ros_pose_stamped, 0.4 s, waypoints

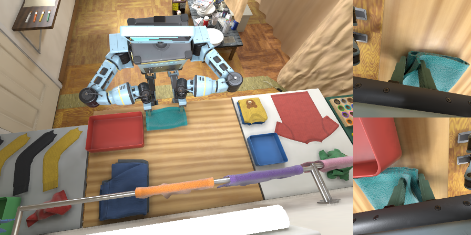R 383 -136 797, 23 0 -97, -97 0 -23, 27. L 384 89 798, 23 -1 -97, 97 0 23, 26. Base. Camera 939 -58 1835, -43 9 -90, 16 99 2
right_pose: {position: {x: 0.3830, y: -0.1355, z: 0.7972}, orientation: {x: -0.701, y: 0.703, z: -0.083, w: 0.083}}
right_gripper: {position: 0.0275}
left_pose: {position: {x: 0.3836, y: 0.0887, z: 0.7976}, orientation: {x: 0.703, y: 0.702, z: 0.079, w: 0.083}}
left_gripper: {position: 0.0259}
base: {forward: 0.0000, left: 0.0000, turn_left: 0.000}

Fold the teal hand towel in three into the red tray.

right_pose: {position: {x: 0.3896, y: -0.1359, z: 0.7951}, orientation: {x: -0.700, y: 0.702, z: -0.091, w: 0.092}}
right_gripper: {position: 0.0166}
left_pose: {position: {x: 0.3891, y: 0.0886, z: 0.7958}, orientation: {x: 0.699, y: 0.704, z: 0.088, w: 0.090}}
left_gripper: {position: 0.0162}
